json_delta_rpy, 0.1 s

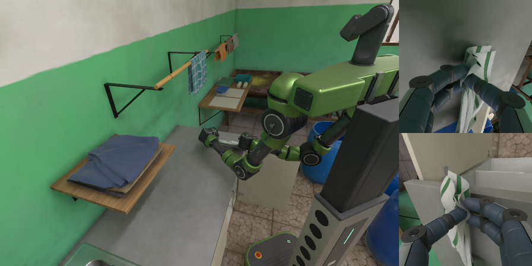R 546 81 961, 45 -21 -87, -67 57 -48, 0, tips 0 -6 142, 12 6 144, -12 6 144. L 667 226 962, 28 -40 -87, 67 -57 48, 0, tips 0 5 144, 12 -5 147, -12 -5 146. Base. Camera -416 706 1838, 79 -26 -56, -34 -94 -5

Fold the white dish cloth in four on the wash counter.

{"right": {"position": {"x": -3.7, "y": 3.8, "z": -3.5}, "rotation": {"roll": -0.5, "pitch": -0.6, "yaw": 0.0}}, "left": {"position": {"x": -4.0, "y": 3.6, "z": -3.8}, "rotation": {"roll": -0.6, "pitch": -0.5, "yaw": 0.0}}}
